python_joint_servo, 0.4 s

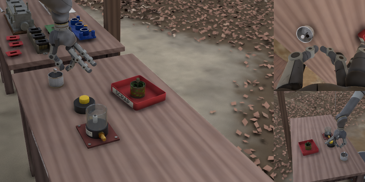R joints -34 53 -8 79 -6 56 48, 630 316 121, 0 0 -100, 77 -63 0, 4, tips 0 -15 175, 30 125 157, 0 12 178, -30 122 160. Torso joints 865. Base. Camera 236 -1062 821, 42 76 -50, 88 -47 3
arm.servo_j([-0.597, 0.928, -0.142, 1.382, -0.108, 0.977, 0.835])
arm.gripper.move(0.004)
arm.move_thumb(0.000, -0.015, 0.175)
arm.move_index(0.030, 0.125, 0.157)
arm.move_middle(0.000, 0.012, 0.178)
arm.move_ring(-0.030, 0.122, 0.160)
torso.move(0.865)
base.move(0.000, 0.000, 0.000)

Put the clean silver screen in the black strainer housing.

arm.servo_j([-0.611, 0.932, -0.143, 1.377, -0.109, 0.981, 0.847])
arm.gripper.move(0.024)
arm.move_thumb(0.000, -0.027, 0.176)
arm.move_middle(0.000, 0.025, 0.178)
arm.move_ring(-0.030, 0.124, 0.157)
